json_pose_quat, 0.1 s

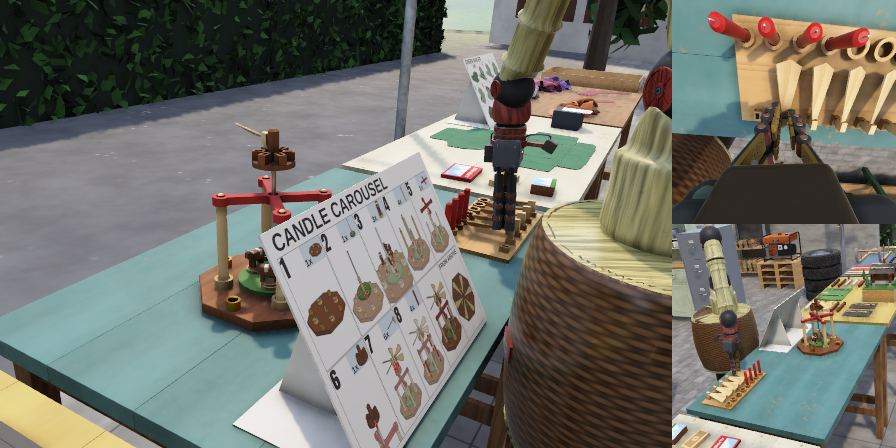R 163 -447 60, -9 3 -100, -24 -97 -1, 10. Base. Camera 352 740 500, 13 -92 -38, -99 -16 5
{"arm": {"position": [0.163, -0.447, 0.060], "rotation": [0.011, -0.992, 0.119, 0.046], "gripper": 0.010}, "base": [0.000, 0.000, 0.000]}

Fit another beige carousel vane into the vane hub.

{"arm": {"position": [0.164, -0.448, 0.080], "gripper": 0.000}}
